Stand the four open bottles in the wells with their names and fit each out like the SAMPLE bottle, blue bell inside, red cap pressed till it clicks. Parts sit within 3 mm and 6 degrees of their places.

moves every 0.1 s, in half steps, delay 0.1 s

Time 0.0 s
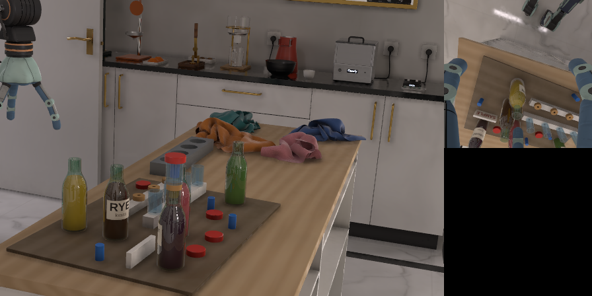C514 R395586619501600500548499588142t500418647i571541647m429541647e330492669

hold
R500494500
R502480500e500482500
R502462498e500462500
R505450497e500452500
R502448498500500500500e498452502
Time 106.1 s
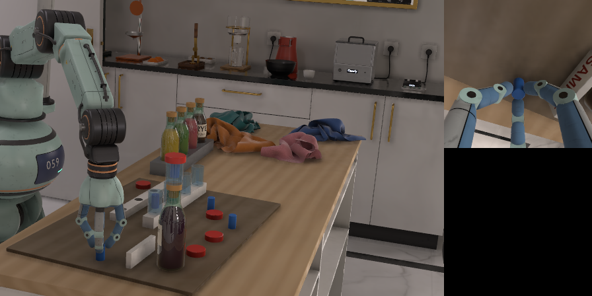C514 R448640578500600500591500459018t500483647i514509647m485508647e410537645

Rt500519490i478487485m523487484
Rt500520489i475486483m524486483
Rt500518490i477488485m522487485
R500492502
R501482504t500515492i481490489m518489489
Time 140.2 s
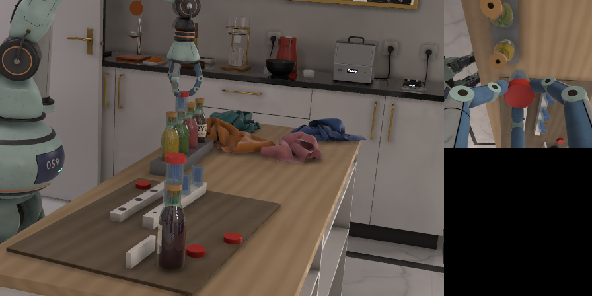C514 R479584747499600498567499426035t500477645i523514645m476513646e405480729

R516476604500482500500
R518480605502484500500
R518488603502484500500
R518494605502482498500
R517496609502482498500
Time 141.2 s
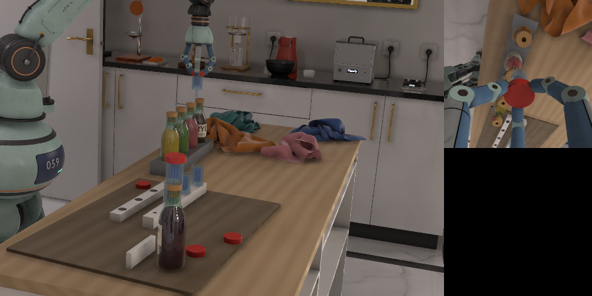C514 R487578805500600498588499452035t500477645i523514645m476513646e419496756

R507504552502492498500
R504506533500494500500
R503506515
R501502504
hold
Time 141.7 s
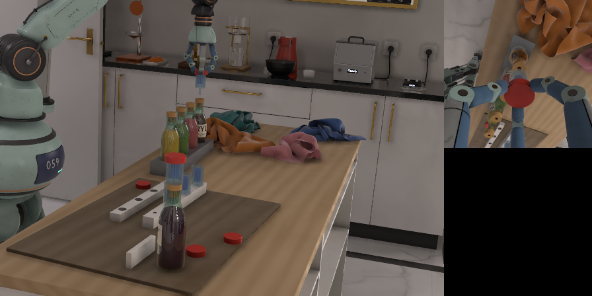C514 R489579818500600498591499459035t500477645i523513645m477513646e422504764

hold
hold
R502504502
R502508502
R502510502
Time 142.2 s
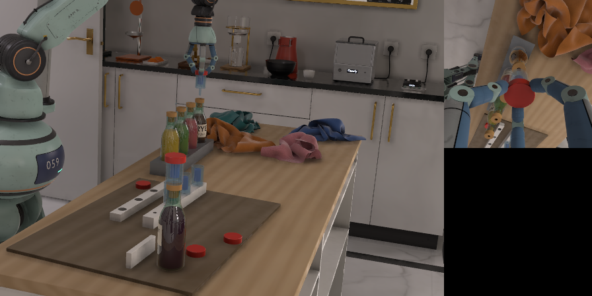C514 R489579818500600498591499459035t500477645i523513645m477513646e422504764

R500510500
R500510500
R500508500
R500510500
R500510500
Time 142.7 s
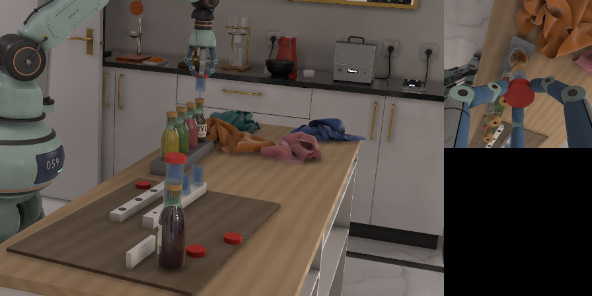C514 R489582818500600498591499459035t500477645i523513645m477513646e423505765

R500510500
R500508500
R500510500
R500510500
R500510498
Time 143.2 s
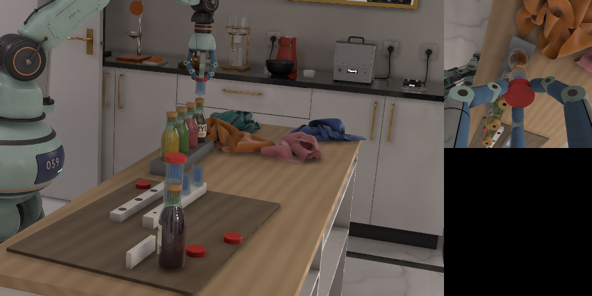C514 R489585818500600498591499459035t500477645i523513645m477513646e423505765

R500510498
R502510500
R502510500
R500508500
R500508500
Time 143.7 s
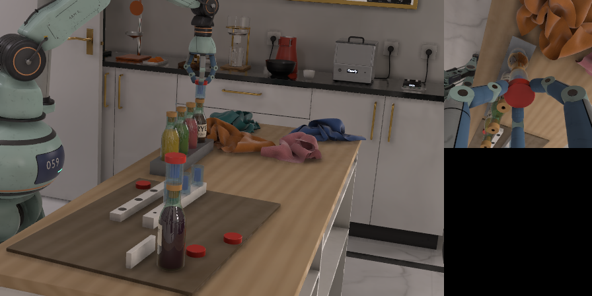C514 R490588818500600498591499459035t500477645i523513645m477513646e424506765

R500506500
hold
hold
Rt500516493i479488490m521488490
R500502500500498500500t500500499i499500500m501500500
R500500500t500498500i502501500m498501500
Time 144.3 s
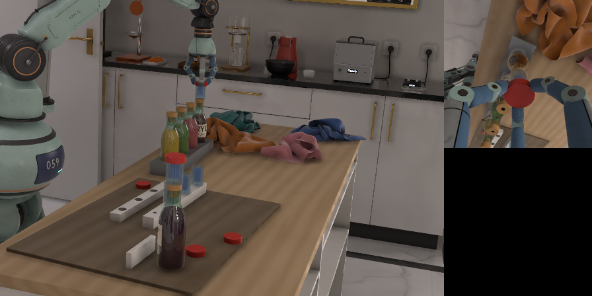C514 R489589818500600498591499459036t500477645i523513646m476513646e424506765

R500498500500500500500t500496500i503502500m497502500
R501492496t500489501i509505500m492505500
R502484490t500473501i522512500m479512500
R502474476t500478501i518510500m483510500
R503470458i512507500
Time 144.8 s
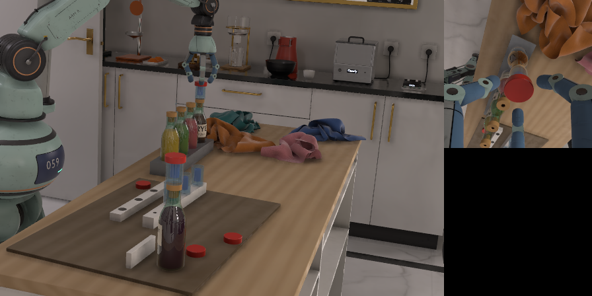C514 R490586816500600498591499459069t500458647i537521647m463521647e423505764

R502482433502500502500i503502500m497502500
R497500414
R489514401
R482522395500500502500
R476524394
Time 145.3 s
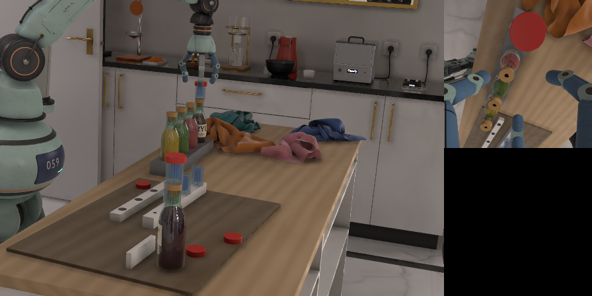C514 R489585795499600499591500459084t500450646i544525646m457525647e420495753

R472524397502500502500
R466526394
R465524398500500502500
R463524400499500504500
R461526400
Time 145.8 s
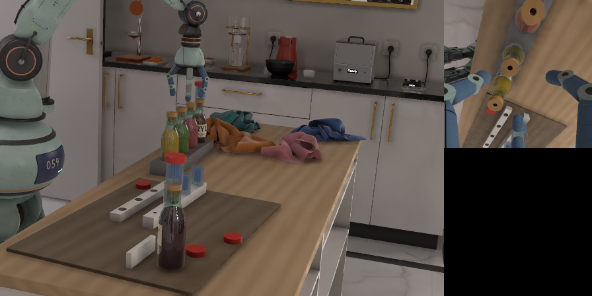C514 R480592766498600501591502459084t500450646i544525646m457525647e413485738

R461528402500500502500
R462534404500500502500
R465550412500500502500
R468564419500500502500
R471570424500500502500
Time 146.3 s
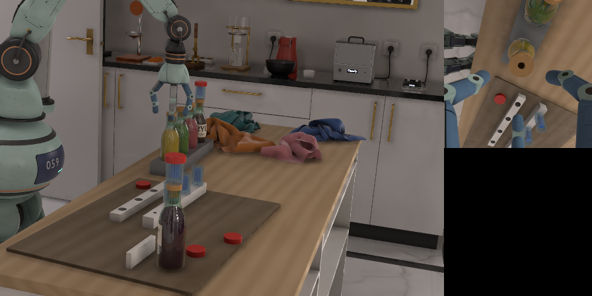C514 R470603741496600502591504459084t500450646i544525646m457525647e408482728

R471572424500500502500
R471574424500500502500
R471574424
R471576424500500500500
R471574426
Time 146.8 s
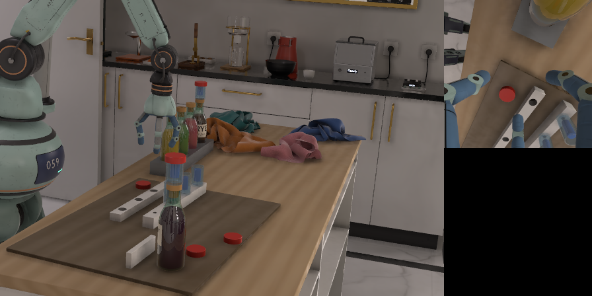C514 R462623719495600502591506459084t500450646i544525646m457525647e417487719

R475566435500500502500
R479554445500500502500
R487538461
R490526474
R496514487
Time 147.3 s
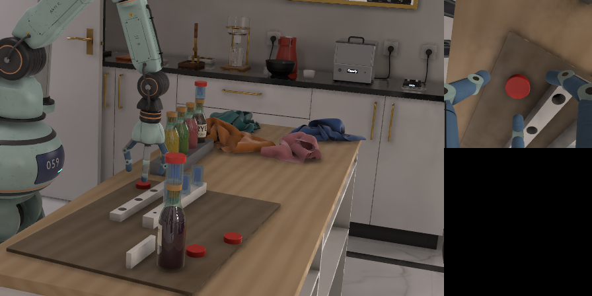C514 R456638704494600503591507459084t500450646i544525646m457525647e426495709

hold
hold
R500510500t500506500i495497500m505497500
R500522498t500512500i489494500m510494500
R500524498t500512500m510494500
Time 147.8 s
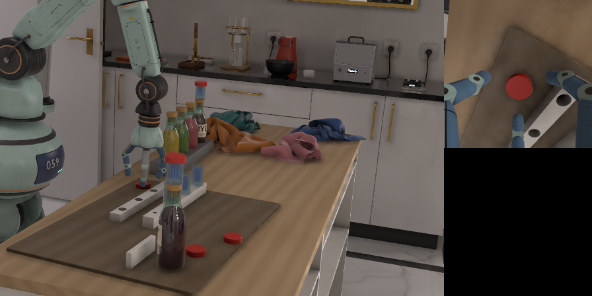C514 R456641703494600503591507459080t500452647i542524646m458524647e427497708

R500518500t500512500i490494500m510494500
R500512500t500512500i490494500m511494500
Rt500512500i490494500m511494500
R500502500t500510500i490494500m510494500
Rt500508498i490494497m510494497
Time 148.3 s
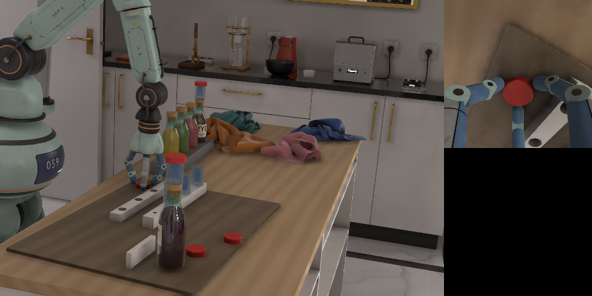C514 R456644703494600503591507459043t500472647i526515647m474515647e430500707

R500500500t500518492i477487488m523487488
Rt500529484i465480476m535480475
hold
Rt500528485i465480476m536480475
R500498500t500528484i463480474m536480474
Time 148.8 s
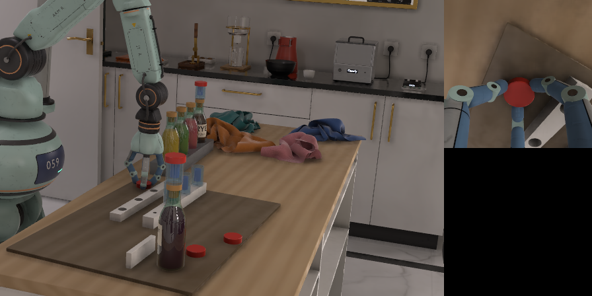C514 R456644703494600503591507459035t500476645i523513646m477513646e430500707

R500492498
R501482494502500500500
R507468485
R514458470504500501500
R522454447508500499500
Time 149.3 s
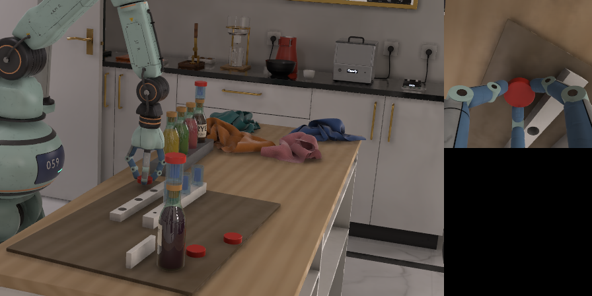C514 R457639701494600504591507459035t500476645i523513646m477513646e428497706

R531454426510500500500
R536454415512500500500
R538454411512500500500
R539454409510500500500
R538456411510500500500
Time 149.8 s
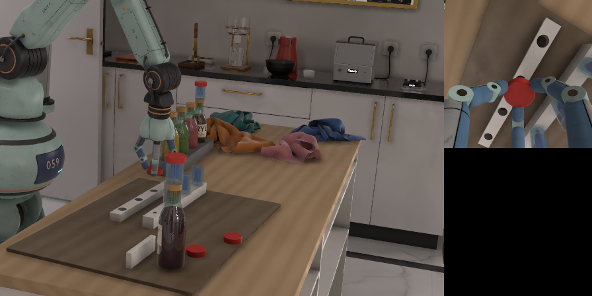C514 R466626680494599514591511460035t500476645i523513646m477513646e422495696

R541464408512502500500
R541476408513502498500
R536492415511500498500t500527485m537480473
R529502430508500499500
R521510451506500499500
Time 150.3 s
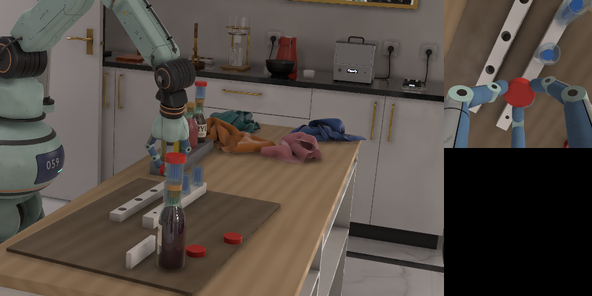C514 R476619656495597525591515461035t500476645i523513646m477513646e423504682

R514512470504500499500
R507508485
hold
hold
hold
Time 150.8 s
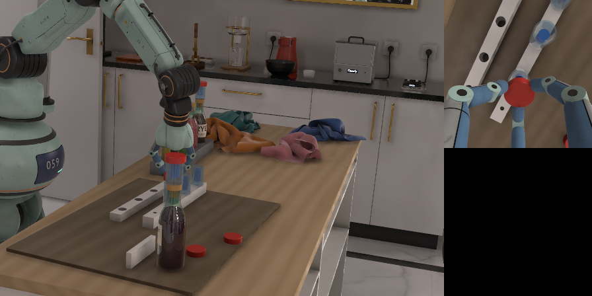C514 R479621650495596528591516462035t500476645i523513646m477513646e426511676

R499508504i462480473
R497516508
R499514508
R499506508
R498504512
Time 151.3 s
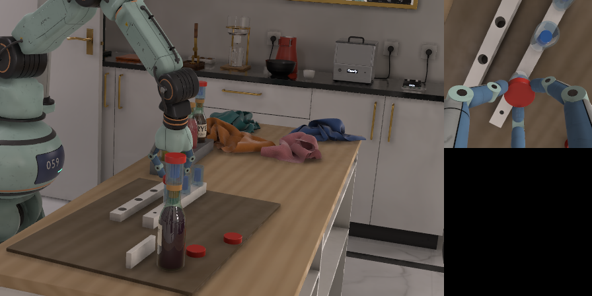C514 R479624652496596528591516462035t500476645i523514646m477513646e426511677

R500502514498500500500
R500502512484500499500
R500504510470500499500
R500504510464500498500
R501504508466500498500
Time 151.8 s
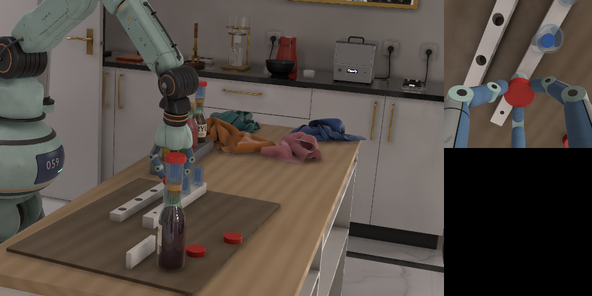C514 R478625655496599514591509460035t500476645i523514646m477513646e426507682

R500504500478500498500
R501504496
R501502494
hold
hold
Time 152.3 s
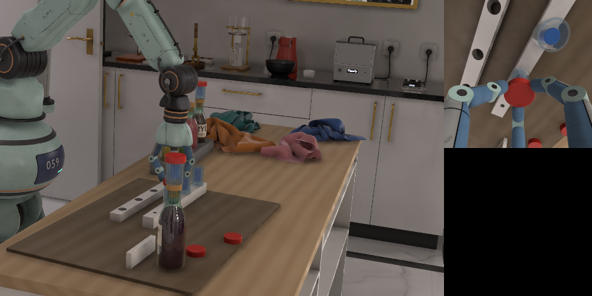C514 R479626654497600501591503459035t500476645i523514646m477513646e426503687

hold
R500506500
R500510500
R500512500t500527486i462481472m538481473
R500514500
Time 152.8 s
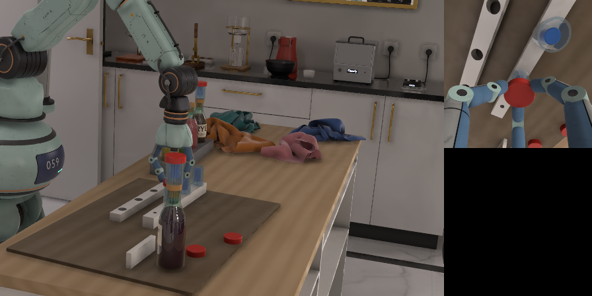C514 R479626654497600500591503459035t500476645i523513645m477513646e426504686

R500518500
R500520500i463481474
Rt500528484i464479475m536479474
R500518500
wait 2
R500510500
R500498500
